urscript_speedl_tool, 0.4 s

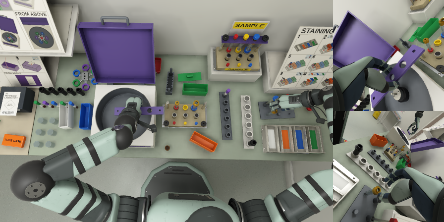R 487 909 240, 0 100 -1, -99 0 11, 31, tips 12 17 105, 20 61 105, 5 61 105, -8 34 55. L -111 833 214, 0 100 -1, -2 -1 -100, 27, tips 13 -18 105, 19 -58 105, 5 -58 106, -8 -36 46. Base. Camera 1036, 0 97 25, 100 0 0

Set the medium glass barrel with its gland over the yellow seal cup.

speedl(in_tool([-0.002, -0.005, 0.027, -0.01, 0.00, -0.01]), a=5) # right
rq_move(156) # right
set_thumb([0.000, 0.000, 0.000]) # right
set_index([0.000, 0.000, 0.000]) # right
set_middle([0.000, 0.000, 0.000]) # right
set_ring([0.000, 0.000, 0.000]) # right
speedl(in_tool([0.000, 0.000, 0.000, 0.00, 0.00, 0.00]), a=5) # left
rq_move(216) # left
set_thumb([-0.004, -0.002, 0.000]) # left
set_index([0.000, 0.000, 0.000]) # left
set_middle([0.000, 0.000, 0.000]) # left
set_ring([0.000, 0.000, 0.000]) # left
set_base([0.000, 0.000, 0.000])
